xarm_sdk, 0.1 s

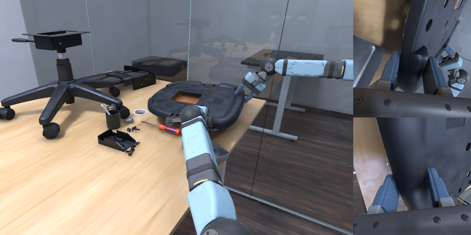R 614 -641 109, 54 17 -83, 79 23 56, 48. L 665 -313 91, 16 -86 -49, 11 -48 87, 39. Camera 338 455 492, 45 -79 -42, -86 -50 2
right.set_servo_cartesian([614.2, -640.8, 109.1, 145.6, -0.5, 106.7])
right.set_gripper_position(432)
left.set_servo_cartesian([665.0, -312.6, 91.2, 119.3, 0.7, 11.2])
left.set_gripper_position(352)

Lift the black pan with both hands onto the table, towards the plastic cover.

right.set_servo_cartesian([613.9, -640.3, 126.1, 144.1, -1.0, 106.7])
right.set_gripper_position(348)
left.set_servo_cartesian([664.3, -311.8, 118.1, 120.9, -0.7, 10.7])
left.set_gripper_position(4)
